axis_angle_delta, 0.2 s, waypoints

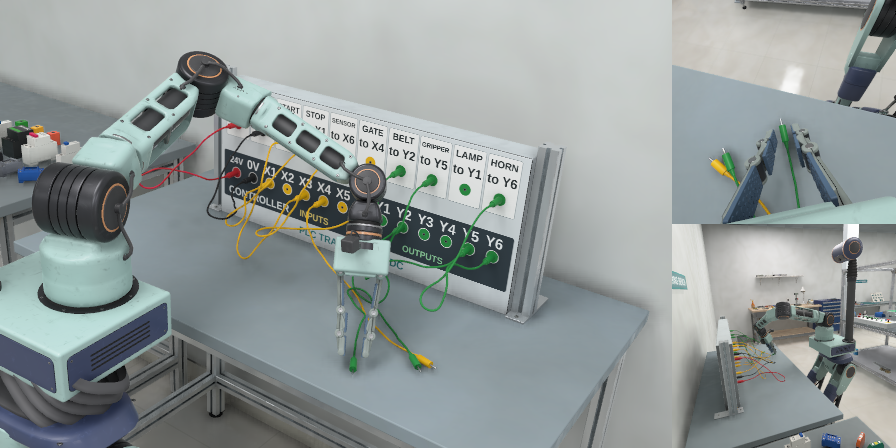R 332 -308 41, -44 -23 -87, -47 89 1, 28. Base. Camera -715 -863 796, 79 46 -41, 52 -85 6

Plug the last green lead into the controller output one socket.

position: 0.1 -0.2 -1.2; rotation: -0.46 -0.71 0.53 0.1
base: 0.0 0.0 0.0
